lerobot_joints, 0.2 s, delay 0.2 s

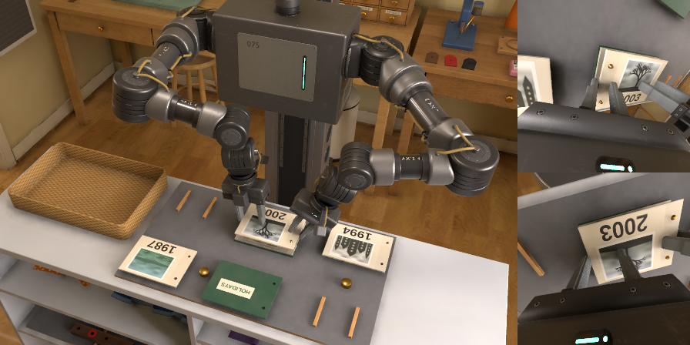R joints 94 0 -102 106 -70 -2 16, 415 35 47, 0 13 -99, 0 99 13, 49. L joints 80 45 -90 126 -64 -4 -13, 415 161 45, 0 -43 -90, 0 -90 43, 21. Torso joints 716. Base. Camera 1309 403 1053, -70 -27 -66, -35 94 -1
{"right_j1.pos": 94.1, "right_j2.pos": -0.2, "right_j3.pos": -102.1, "right_j4.pos": 106.0, "right_j5.pos": -69.9, "right_j6.pos": -1.8, "right_j7.pos": 15.9, "right_grip.pos": 45, "left_j1.pos": 80.3, "left_j2.pos": 45.5, "left_j3.pos": -89.8, "left_j4.pos": 125.9, "left_j5.pos": -63.6, "left_j6.pos": -4.2, "left_j7.pos": -12.7, "left_grip.pos": 19, "t1.pos": 716.3, "forward.pos": 0.0, "left.pos": 0.0, "turn_left.pos": 0.0}

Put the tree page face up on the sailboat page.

{"right_j1.pos": 92.7, "right_j2.pos": 0.1, "right_j3.pos": -102.8, "right_j4.pos": 105.7, "right_j5.pos": -68.9, "right_j6.pos": -3.3, "right_j7.pos": 15.2, "right_grip.pos": 44, "left_j1.pos": 78.5, "left_j2.pos": 45.5, "left_j3.pos": -90.2, "left_j4.pos": 125.1, "left_j5.pos": -62.4, "left_j6.pos": -5.4, "left_j7.pos": -14.4, "left_grip.pos": 18, "t1.pos": 716.3, "forward.pos": 0.0, "left.pos": 0.0, "turn_left.pos": 0.0}
